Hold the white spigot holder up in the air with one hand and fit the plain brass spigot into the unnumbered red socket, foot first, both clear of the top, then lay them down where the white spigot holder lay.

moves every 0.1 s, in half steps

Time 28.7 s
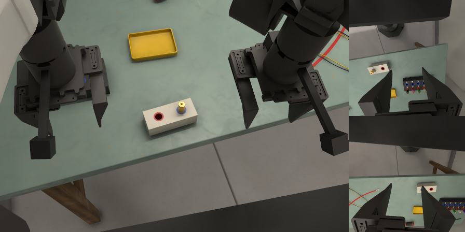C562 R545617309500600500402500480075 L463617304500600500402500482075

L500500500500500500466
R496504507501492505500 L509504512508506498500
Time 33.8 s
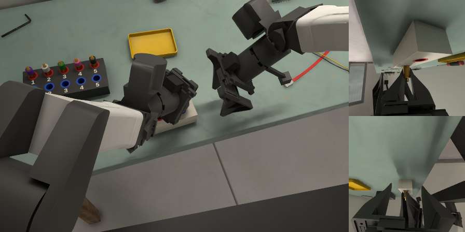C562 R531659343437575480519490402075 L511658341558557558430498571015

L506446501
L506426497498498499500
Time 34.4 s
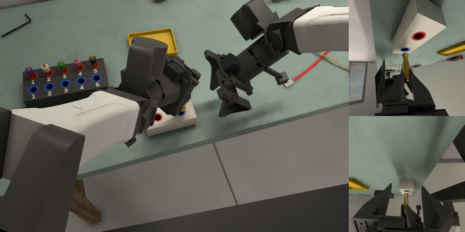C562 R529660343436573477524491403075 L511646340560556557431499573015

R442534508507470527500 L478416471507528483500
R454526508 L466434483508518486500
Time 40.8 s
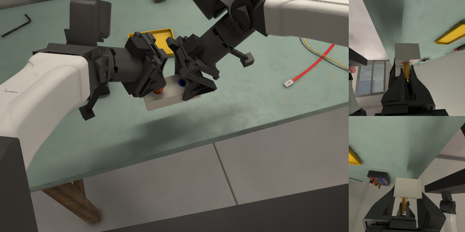C562 R508644342434569471536495407050 L499634339572556540451500587015

R476434502 L499530497501500498500
L495512493502498492500
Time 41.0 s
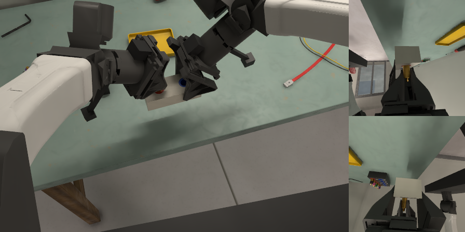C562 R508644342434569471535495407050 L499635340572556541452499587015

L493510492501498491500
L495508488
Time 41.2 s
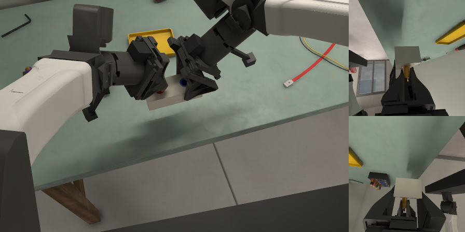C562 R509645342435570472535495406050 L499636340573554541452499587015

hold
hold
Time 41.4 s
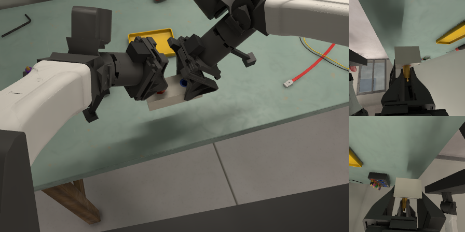C562 R509645342435570472535495406050 L499636340574553542451499587015

L494508490497498498523
hold
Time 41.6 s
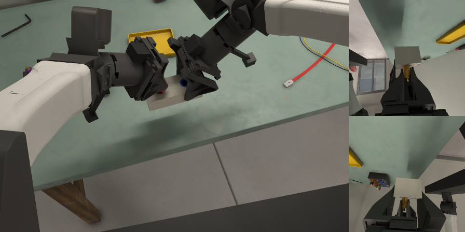C562 R509645342435570471535495406050 L499636340574553542451499587026

R468430503
hold
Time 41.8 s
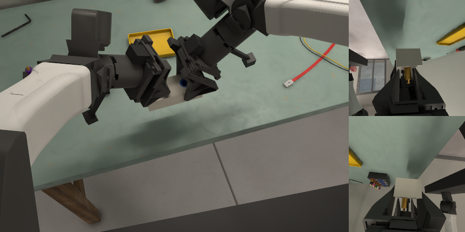C562 R509645342434570471535494407050 L499636339574553541451500587038

R469456505506496522500 L493490489499500497500
R470502508505496519500 L486470480501506498500
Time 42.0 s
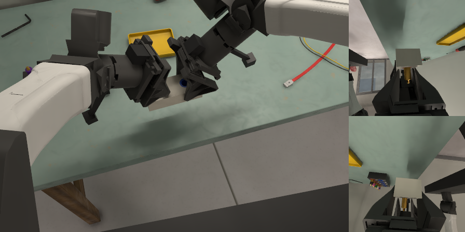C562 R509645342434570471535495407050 L499636339574553541451500587038

R469544517 L473450466501508498500
R468578528504494521500 L456434452
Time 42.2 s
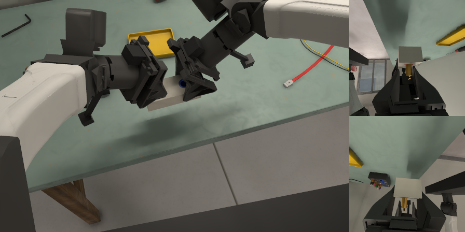C562 R508648343434569472535496406050 L496635337574554540452501587038

R468596532501492522500 L447424448
R467596534 L445422455
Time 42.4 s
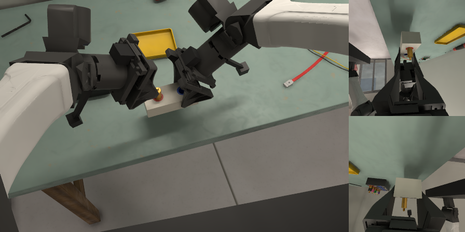C562 R508657344434569471536495407050 L492630334574553541452500587038

R471576530 L450432462504506498500
R474548522503494523500 L460446470504506498500
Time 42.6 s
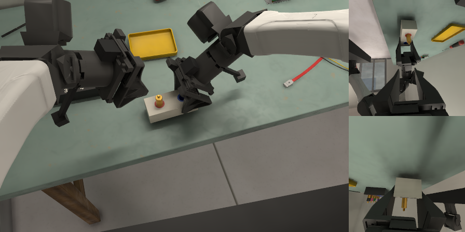C562 R509666345435570470535493407050 L488625333574553542451499587038

R473526510504494521500 L469458478504504498500
R479518504501496514500 L480466486
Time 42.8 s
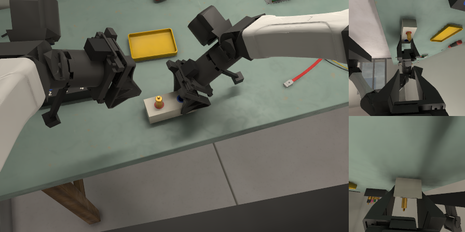C562 R508668346433568471536495407050 L485624331574553542451499587038

R488522497499496509500 L490470494505502499500
R491522495
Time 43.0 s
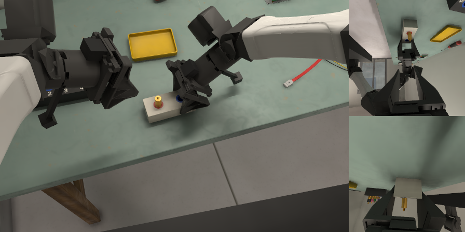C562 R507668346433568471536496407050 L484623331574553541451499587038

hold
R494520494
hold
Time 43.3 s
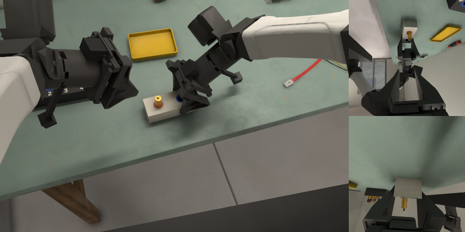C562 R507668346433568471536496407050 L484623331574553542451499587038

hold
R494520494497498505525
hold
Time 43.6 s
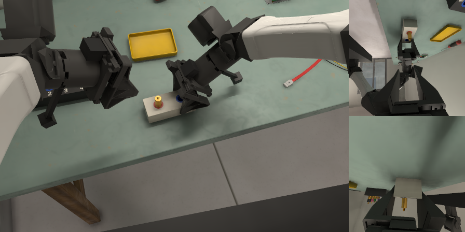C562 R507668346432568471536496407056 L484623331574553542451499587038

hold
hold
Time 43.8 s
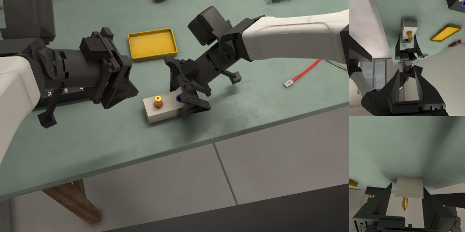C562 R507668346432567471537497407075 L484623331574553542451499587038

R510504490
R531470490494496499500
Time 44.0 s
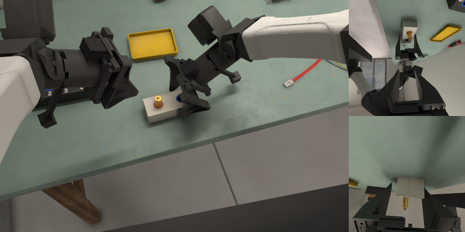C562 R506668347431567471537498407075 L484623331574553542451499587038

R548432493
R560390504496496500500
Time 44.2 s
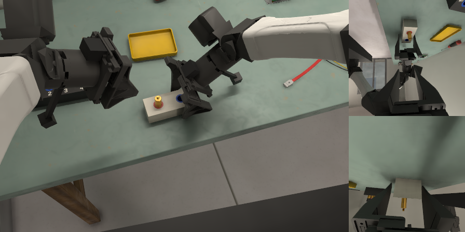C562 R508668346433567470537496407075 L484623331574553542451499587038

R564356516500498504500
R559344522
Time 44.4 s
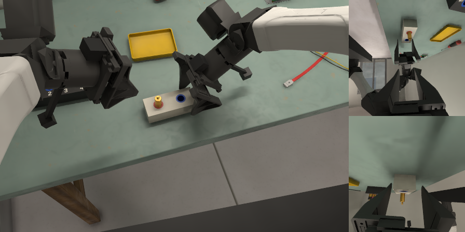C562 R514661347433568469537494407075 L484623331574553542451499587038

R544362523506498510500
R529398517506498510500
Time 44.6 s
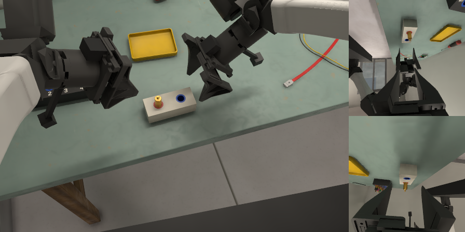C562 R517651351431567472536497407075 L484623331574553542451499587038

R519436507503498506500
R510462499
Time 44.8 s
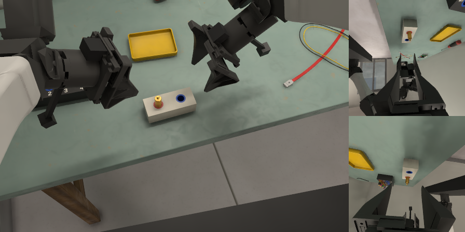C562 R519646352430567473536499407075 L484623331574553542451499587038

hold
R497472501501498505500
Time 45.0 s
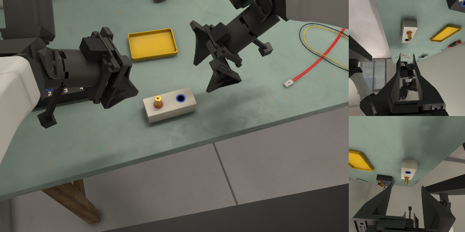C562 R520646351431567472536498407075 L484623331574553542451499587038

R496472502
hold
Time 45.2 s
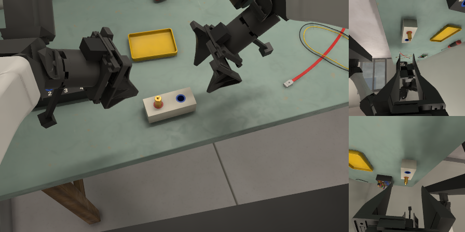C562 R520646351431567472536498407075 L484623331574553542451499587038

hold
hold
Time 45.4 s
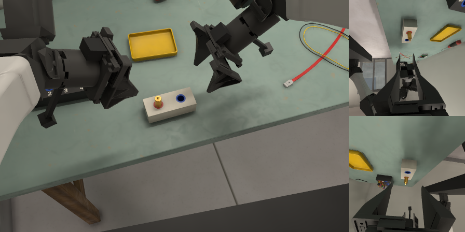C562 R520646351431567472536498407075 L484623331574553542451499587038

hold
hold
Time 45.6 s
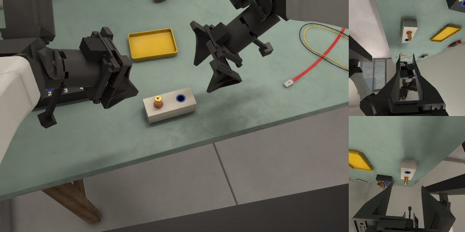C562 R520646351431567472536498407075 L484623331574553542451499587038

hold
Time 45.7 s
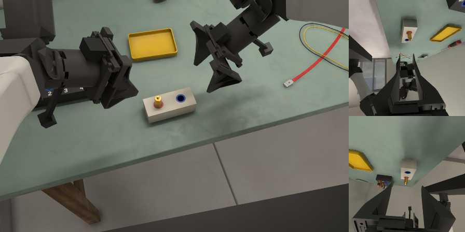C562 R520646351431567472536498407075 L484623331574553542451499587038

hold
hold
hold
hold
hold
hold
hold
hold
hold
hold
hold
hold
hold
hold
hold
hold
hold
hold
hold
hold
hold
hold
hold
hold
hold
hold
hold
hold
hold
hold
hold
hold
hold
hold
hold
hold
hold
hold
hold
hold
hold
hold
hold
hold
hold
hold
L500480500
hold
hold
hold
hold
hold
hold
hold
hold
hold
hold
hold
hold
hold
hold
hold
hold
hold
hold
L500480500
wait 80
done
